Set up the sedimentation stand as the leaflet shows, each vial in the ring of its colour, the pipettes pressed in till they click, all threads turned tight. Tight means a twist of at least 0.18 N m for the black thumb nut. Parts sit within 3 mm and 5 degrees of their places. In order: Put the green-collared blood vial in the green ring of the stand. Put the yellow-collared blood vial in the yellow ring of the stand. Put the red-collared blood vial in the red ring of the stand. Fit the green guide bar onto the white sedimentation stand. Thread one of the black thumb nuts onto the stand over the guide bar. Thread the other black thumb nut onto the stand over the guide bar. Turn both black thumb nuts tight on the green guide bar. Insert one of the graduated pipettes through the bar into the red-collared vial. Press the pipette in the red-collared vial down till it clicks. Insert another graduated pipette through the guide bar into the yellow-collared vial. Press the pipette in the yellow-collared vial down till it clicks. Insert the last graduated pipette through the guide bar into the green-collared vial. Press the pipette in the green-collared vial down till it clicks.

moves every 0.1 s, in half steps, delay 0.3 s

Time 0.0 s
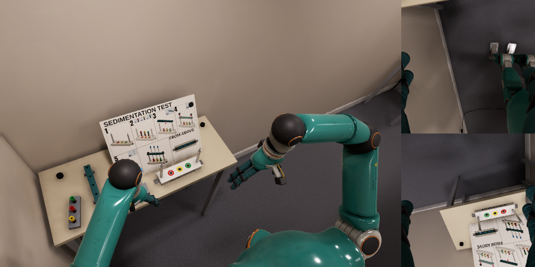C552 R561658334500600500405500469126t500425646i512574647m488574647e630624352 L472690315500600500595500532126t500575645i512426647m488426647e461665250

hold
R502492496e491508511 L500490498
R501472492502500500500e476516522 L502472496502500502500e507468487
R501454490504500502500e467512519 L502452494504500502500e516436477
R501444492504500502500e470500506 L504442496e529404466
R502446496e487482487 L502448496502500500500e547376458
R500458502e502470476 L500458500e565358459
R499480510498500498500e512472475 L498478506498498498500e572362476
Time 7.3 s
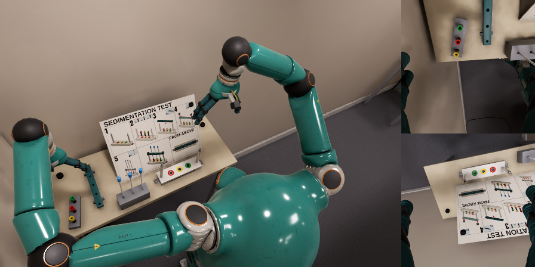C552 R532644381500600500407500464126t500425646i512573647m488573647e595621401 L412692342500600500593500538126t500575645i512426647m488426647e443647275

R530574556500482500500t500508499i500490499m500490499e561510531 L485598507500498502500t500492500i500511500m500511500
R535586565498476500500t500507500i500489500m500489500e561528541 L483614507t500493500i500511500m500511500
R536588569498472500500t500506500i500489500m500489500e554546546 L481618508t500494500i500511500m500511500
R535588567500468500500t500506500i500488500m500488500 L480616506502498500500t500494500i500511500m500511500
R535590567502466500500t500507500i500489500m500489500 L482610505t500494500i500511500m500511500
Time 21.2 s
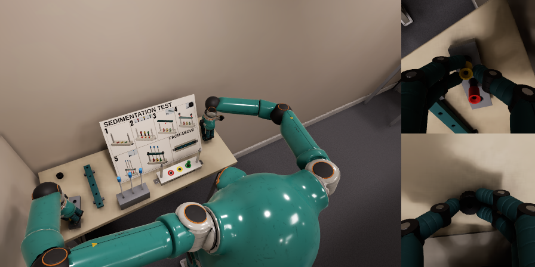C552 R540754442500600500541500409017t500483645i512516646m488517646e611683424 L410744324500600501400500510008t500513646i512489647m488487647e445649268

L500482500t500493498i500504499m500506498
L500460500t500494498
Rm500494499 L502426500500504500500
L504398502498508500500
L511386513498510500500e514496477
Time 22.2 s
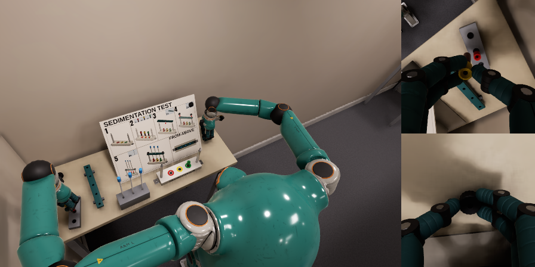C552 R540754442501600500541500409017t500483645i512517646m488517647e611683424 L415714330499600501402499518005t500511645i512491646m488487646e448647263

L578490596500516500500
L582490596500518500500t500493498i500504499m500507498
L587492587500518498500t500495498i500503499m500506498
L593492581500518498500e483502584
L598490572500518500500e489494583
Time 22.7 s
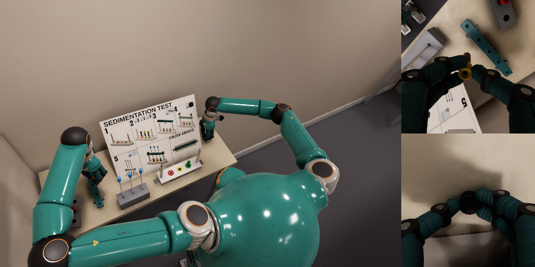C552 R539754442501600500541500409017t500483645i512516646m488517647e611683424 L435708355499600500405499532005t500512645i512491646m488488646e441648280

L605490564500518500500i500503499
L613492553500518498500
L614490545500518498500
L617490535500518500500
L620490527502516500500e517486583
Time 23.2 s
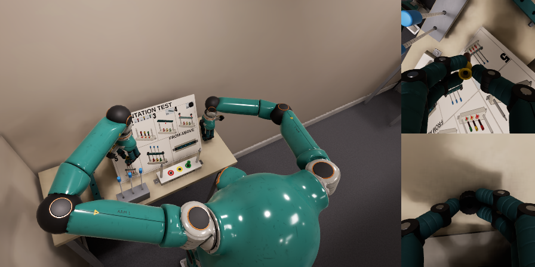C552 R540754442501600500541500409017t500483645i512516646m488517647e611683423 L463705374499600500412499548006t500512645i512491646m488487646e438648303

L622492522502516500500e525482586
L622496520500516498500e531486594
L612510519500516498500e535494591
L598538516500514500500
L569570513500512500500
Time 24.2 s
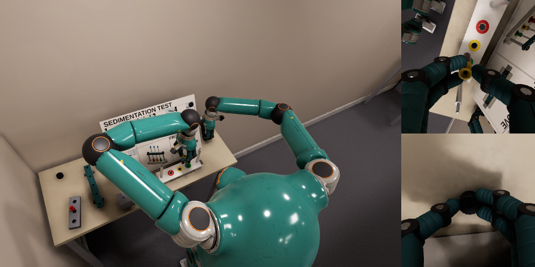C552 R540754442500600500541500409017t500483645i512516646m488517647e611683424 L512723384499600500428499569006t500512645i512491646m488487646e449653344

L498526500t500492496e500508500
L500508500
L500500500
hold
L498500502500500498500
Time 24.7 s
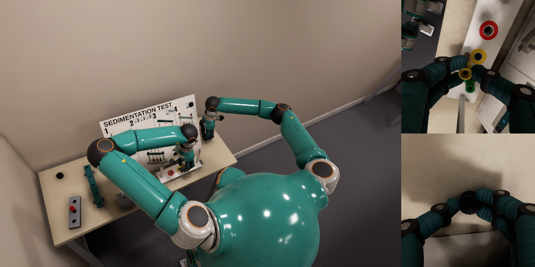C552 R539754442500600500541500409017t500483645i512516646m488517647e611683424 L512736384499600501431499572005t500511645i512491646m488488646e449660346

L493498511498500496500
L489500517496500494500
L488500521496500494500
L488500521498500494500
L491504515498500496500
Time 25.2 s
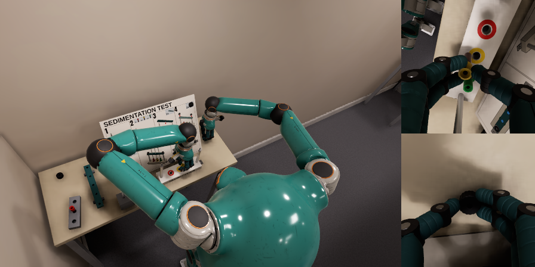C552 R540754442500600500541500409017t500483645i512516646m488517647e611683424 L510736386501600499431502572005t500511644i512491646m488488646e448661346

L496510504
L500524500
L500534500
L500536500
L500530500
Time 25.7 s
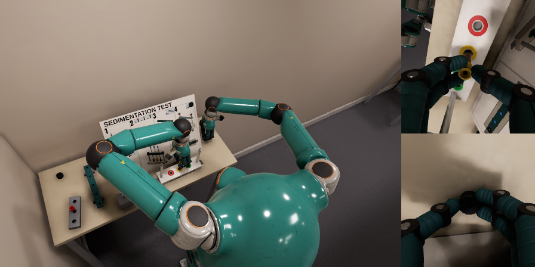C552 R540754442500600500541500409017t500483645i512516646m488517647e611683424 L509739389504600497431505572005t500511644i512491646m488488646e448663346

L500518500
hold
hold
hold
Lt500496499i500502499m500505498
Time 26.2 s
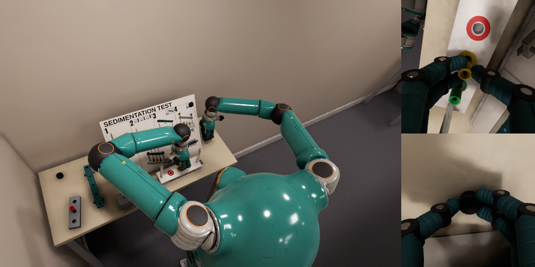C552 R540754442500600500541500409017t500483645i512516646m488517647e611683424 L509745389504600497431505572005t500511644i512491646m488488646e448667346

L500500500t500500501i500500501m500501500
Lt500502500i500498500m500498500
L498498500t500502500i500497500m500497500
L500484500t500504499i500496499m500496499
L500462500t500507500i500490500m500493500
L500428500500496500500
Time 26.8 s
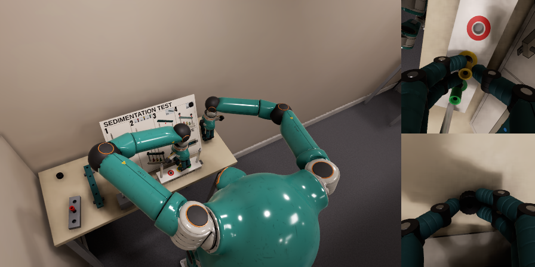C552 R540754442500600500541500409017t500483645i512516646m488517647e611683424 L509745389504600497431505572008t500513645i512490646m488486647e448667346

L498402498500492500500t500505501e501442484
L486394497500488500500m500499500e496438472
Ri500493498 L468406497500488500500e491450463
L439434495498488500500
L413462493500486502500
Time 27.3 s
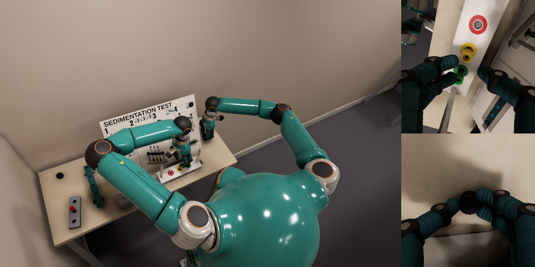C552 R540754442500600500541500409017t500483645i512516646m488517647e611683424 L508728388504600498428504569023t500520645i512480646m488479647e447655342

L395494488500484502500
L388516483500482502500
L384526475500480502500
L387526469500480502500
L390526459500478502500
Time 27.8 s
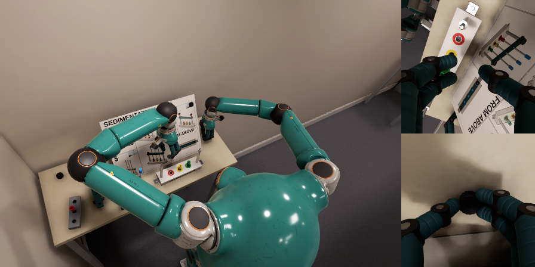C552 R540754442500600500541500409017t500483645i512516646m488517647e611683424 L488716386503600498419504559024t500521645i512480646m488479647e440652325

L394526450500478502500
L397526442500480502500
L403524437500480502500
L408524431500480504500
L410526425500480504500
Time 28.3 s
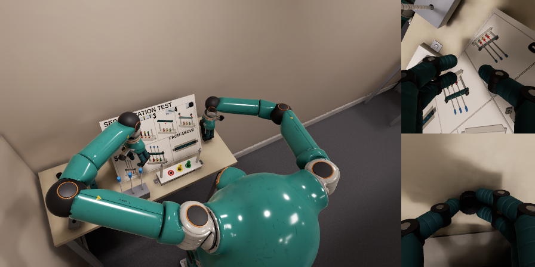C552 R539754442500600500541500409017t500483645i512516646m488517647e611683424 L458723376503600499409503542024t500521645i512480646m488479647e436654302

L412526423500480502500
L411524421500482502500
L414524423500484502500
L414524423500484502500
L416524424500486502500
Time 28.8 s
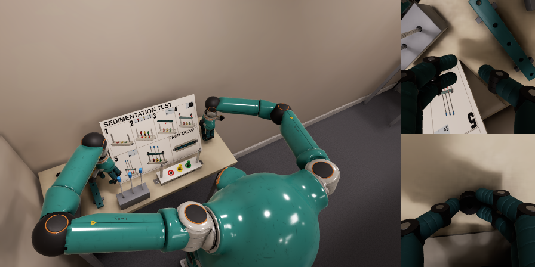C552 R540754442500600500541500409017t500483645i512516646m488517647e611683424 L433730356501600500403501525024t500521645i512480646m488479647e439652283

L422522430502488502500
L440516447502492502500
L461510465500496502500
L483506485
L494502496
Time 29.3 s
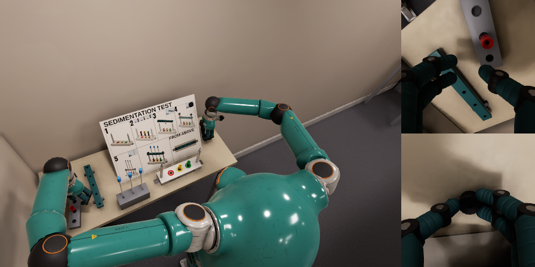C552 R540754442500600500541500409017t500483645i512516646m488517647e611683424 L411736337500600501401500512024t500521645i512480646m488479647e442650274

hold
hold
L502508502
L502516502t500496500i500503500m500504500
L500524502t500495500i500504500m500505500
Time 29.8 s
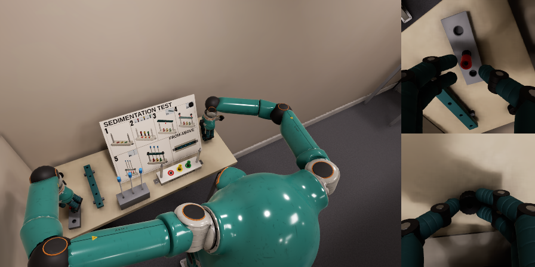C552 R540754442500600500541500409017t500483645i512516646m488517647e611683424 L407737334500600500401500511024t500521645i512480646m488479647e442650273

L498528502t500495500m500505500
L500526500t500495500i500504500m500505500
L500522500t500495500i500504500m500505500
Lt500495500i500504500m500505500
L500504500i500504500m500505500
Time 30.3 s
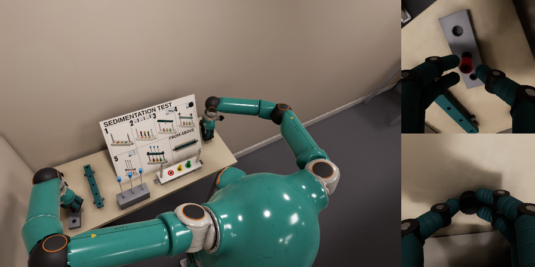C552 R539754442500600500541500409017t500483645i512516646m488517647e611683424 L407743334500600500401500512016t500516645i512483646m488484647e441651275

Lt500500499i500504500m500501500
Lt500497499i500501500m500502499
Lt500493497i500503499m500505498
Lt500490496i500504498m500506497
L500498500t500493497i500504498m500505498
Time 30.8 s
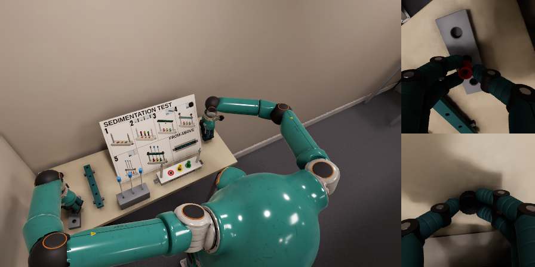C552 R540754442500600500541500409017t500483645i512516646m488517647e611683424 L407745334500600500401500512008t500513646i512487647m488488647e441652276

L500484500i500505498m500506498
L502470504
L515466515500502500500t500494498
L532466530500508500500
L552466548500514500500
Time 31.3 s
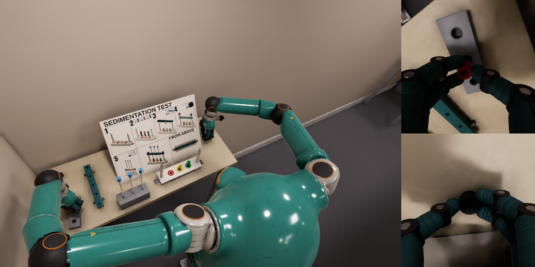C552 R539754442500600500541500409017t500483645i512516646m488517647e611683424 L407743334500600500401500512006t500511645i512487646m488488647e442651275

L567464563498520500500
L576462572498526498500
L580462576500530498500
L582464578500532500500
L582462578500536500500
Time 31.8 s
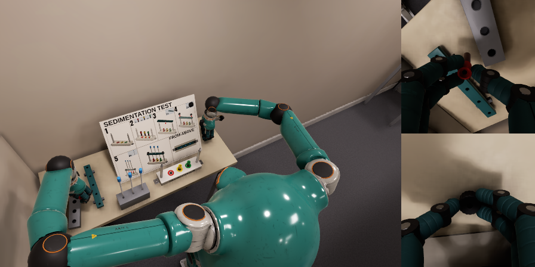C552 R540754442500600500541500409017t500483645i512516646m488517647e611683424 L420733346499600500403499523006t500511645i512487646m488489647e440651278

L582462576500538500500
L584462574500540498500e490504571
L588462569500540498500
L593460563500542500500
L600464550500542500500
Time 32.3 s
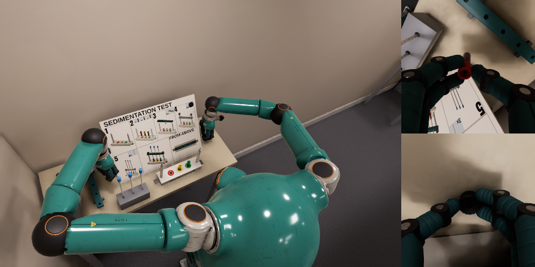C552 R539754442501600500541500409017t500483645i512516646m488517647e611683424 L442723366499600500415499553006t500511645i512487646m488489647e437654294

L603462540500542498500
L606462526500542498500
L611464513500542500500
L612466501500540500500e517482561
L612472491500538500500
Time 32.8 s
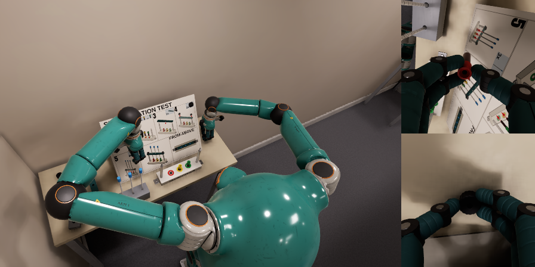C552 R540754442501600500541500409017t500483645i512516646m488517647e611683423 L468712380500600500442500581006t500511645i512487646m488489647e437654313

L599496488500534498500
L582526492500530498500
L554564494500526498500
L530592498500526500500
L512606499500526500500
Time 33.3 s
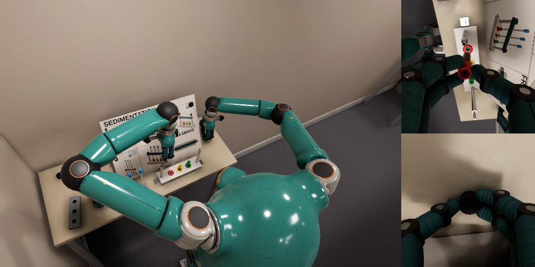C552 R540754442500600500541500409017t500483645i512516646m488517647e611683424 L497707379499600500473499596006t500511645i512487646m488489647e442652329

L504604500500522500500e497552514
L500582498500516500500t500492497i500506497m500507497e499538508
L498552500500508500500i500507497
L498524500t500491496m500508497
L500508500
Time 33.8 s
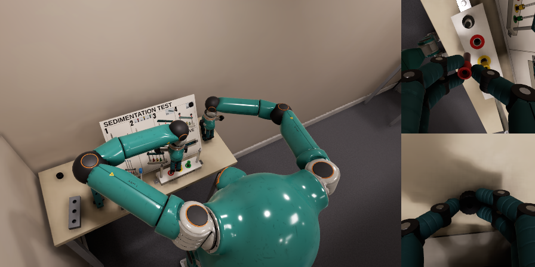C552 R539754442500600500541500409017t500483645i512516646m488517647e611683424 L503732379499600500495500600006t500511645i512487646m488489647e442665335

Lt500494498i500504499m500505498
hold
L500500502
L495500510
L489500519498502498500
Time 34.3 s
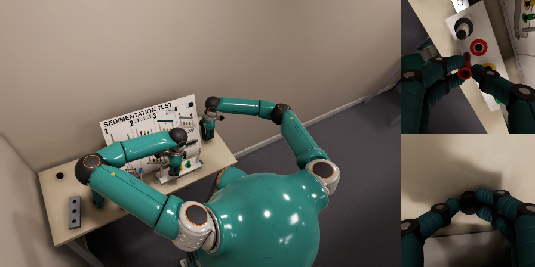C552 R540754442500600500541500409017t500483645i512516646m488517647e611683424 L503736379499600500498500600006t500511645i512488646m488489646e442666335

L488498523496502498500
L490500523496500498500
L493504515
L496510504
L500522500
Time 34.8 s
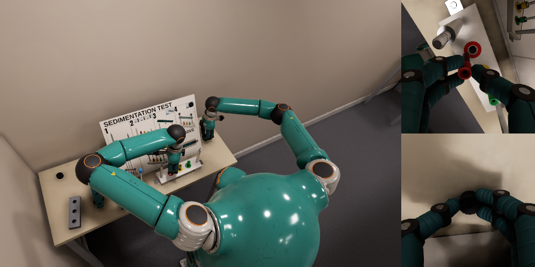C552 R539754442500600500541500409017t500483645i512516646m488517647e611683424 L501736382500600498498502600006t500511646i512488646m488489646e443667337

L500534500
L500538500
L500530500
L500518500
hold
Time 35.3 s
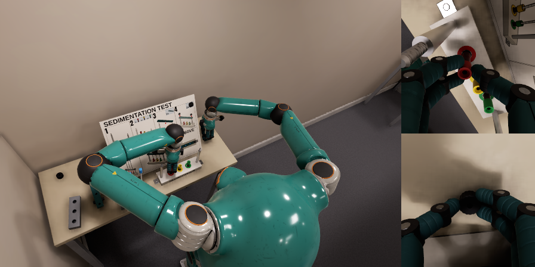C552 R540754442500600500541500409017t500483645i512516646m488517647e611683424 L500742384501600497498503600006t500511646i512488646m488489646e443671338

hold
Lt500492497i500506498m500506498
Lt500494497i500505498m500505498
L500500500t500498499i500502499m500502499
L500498500t500501500i500499500m500499500
Lt500502500i500497500m500498500
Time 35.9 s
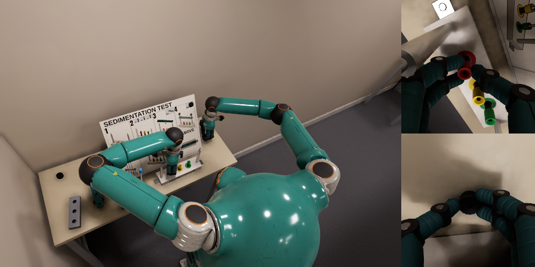C552 R540754442500600500541500409017t500483645i512516646m488517647e611683424 L500745384501600497498503600006t500511645i512488646m488488647e443672338

L500496500t500501500i500499500m500499500
L500482500t500502500i500498500m500499500
L500460500t500508500i500493500m500493500
L500426500500504500500t500514500i500486500m500486500
L500398500498508500500i500489500m500488500e502440494
L502380500500510500500i500494500m500493500
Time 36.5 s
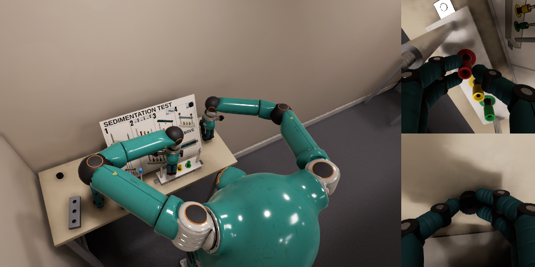C552 R539754442500600500541500409017t500483645i512516646m488517647e611683424 L500741384501600498498502600013t500515646i512484646m488485647e443670337

L502378500500512500500
L500376500500514500500
L500376500498514500500
L502376500500514500500
L500378498500516500500
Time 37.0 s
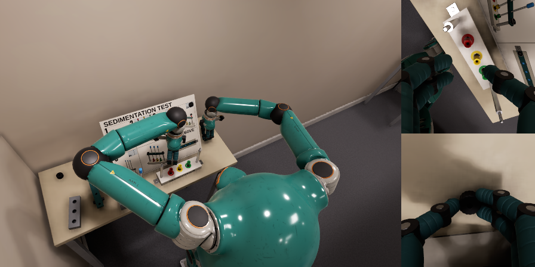C552 R540754442500600500541500409017t500483645i512516646m488517647e611683424 L500710384500600498508502600036t500527646i512474646m488474647e444654335

L495380492500516498500e515448491
L491384483500516498500e514440477
L477406460500516500500e502448452
L463434435500518500500e488470431
L449468412500518500500
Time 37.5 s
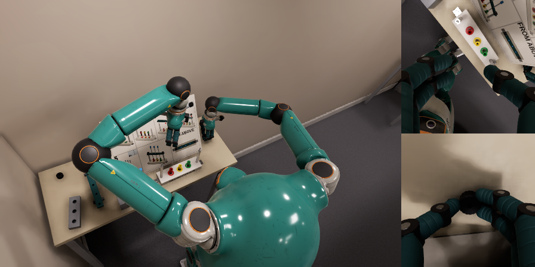C552 R540754442500600500541500409017t500483645i512516646m488517647e611683424 L499678382500600498522502598036t500527646i512474646m488474647e448640332

L440490398500518500500
L434506395500518500500
L432506399500520500500
L423506410500520500500
L410508425500520500500
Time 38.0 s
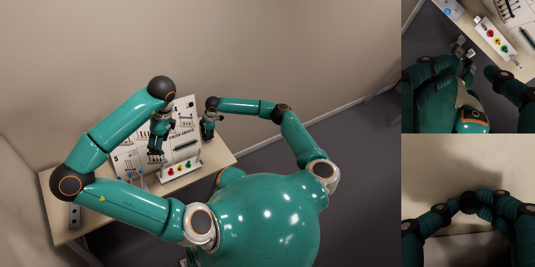C552 R539754442501600500541500409017t500483645i512516646m488517647e611683424 L485669359500600499537501593036t500527646i512474646m488474647e441639306

L394510454500520500500
L382510485500520502500
L381510517500520502500
L385508541500520502500
L388508559500520502500
